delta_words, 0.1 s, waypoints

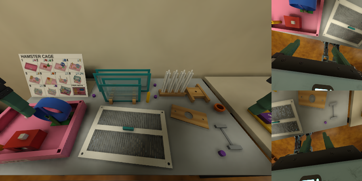R 329 195 127, 0 100 1, 100 0 0, 40. L -329 196 123, -1 100 -2, 100 1 -1, 110. Base. Head 0 45. Camera 1277, 0 71 71, 100 0 0

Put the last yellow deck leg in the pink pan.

R left 1 away 1 tipaway 0 open 1 L left 1 down 1 away 1 B503486500 E499500
